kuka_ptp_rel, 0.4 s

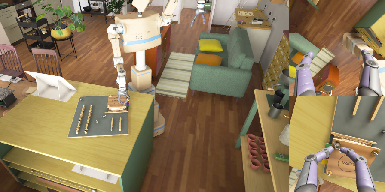R joints 32 7 11 59 13 -92 77, 460 -400 107, 0 0 -100, -23 -97 0, 17, tips 0 -17 146, 0 16 147. L joints 157 1 126 77 84 72 -58, 339 425 615, 0 0 -100, 0 -100 0, 126, tips 0 75 146, 0 -74 147. Torso joints 747. Base. Camera 1721 -840 1241, -69 35 -63, 46 89 -1

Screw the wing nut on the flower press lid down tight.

R: PTP_REL {A1 0.03, A2 1.22, A3 4.75, A4 1.58, A5 -23.64, A6 -2.04, A7 -32.24}
R: GRIP(17.0)
R: SET_index({index_x 0.0, index_y 0.9, index_z -0.7})
L: PTP_REL {A1 -0.07, A2 0.09, A3 0.16, A4 -0.13, A5 -0.06, A6 0.06, A7 0.09}
